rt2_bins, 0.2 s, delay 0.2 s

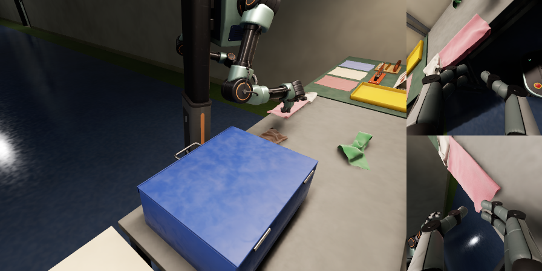R 344 -138 909, 37 67 -65, -23 -61 -76, 24, tips 0 -21 146, 12 20 147, -12 20 146. L 331 178 904, 41 -71 -58, -82 0 -58, 24, tips 0 21 145, 12 -20 147, -12 -20 146. Base. Camera -475 -1100 1458, 29 79 -54, 94 -34 0

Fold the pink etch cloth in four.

0 128 128 128 128 128 128 206 128 128 128 128 128 128 128 128 128 128 128 128 128 128 128 206 128 128 128 128 128 128 128 128 128 126 105 143
